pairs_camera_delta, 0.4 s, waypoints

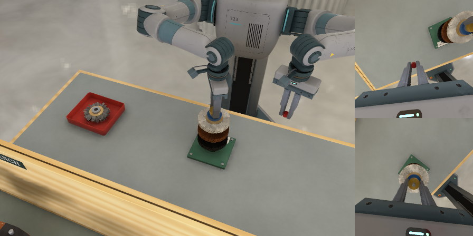R 135 -28 1168, 3 67 74, -9 -74 67, 36. L 368 -18 1094, 3 67 74, -79 -44 43, 17. Base. Camera 1082, -3 -67 -74

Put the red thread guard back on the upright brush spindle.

R: position x=-1 y=+0 z=+0 rotation rx=+1.7 ry=+34.9 rz=+38.5 grip=-36 | L: position x=+0 y=+0 z=+0 rotation rx=+0.1 ry=+0.0 rz=+0.0 grip=-17 | base forward=+0 left=+0 turn_left=+0.0
